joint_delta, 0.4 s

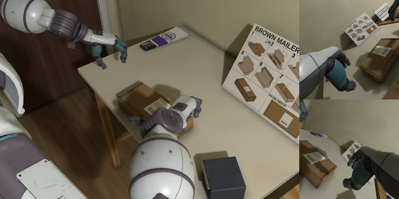R joints 32 72 -48 130 11 -38 61, 567 -251 965, 36 12 -93, 88 30 38, 51, tips 22 22 153, 30 94 154, 6 93 154. L joints 63 67 -74 131 29 -52 56, 562 188 979, 16 -7 -98, -92 36 -18, 63, tips 21 -16 153, 30 -100 155, 5 -99 155. Torso joints 549. Base. Camera 49 -804 1762, 42 61 -67, 79 -61 -7

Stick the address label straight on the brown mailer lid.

done
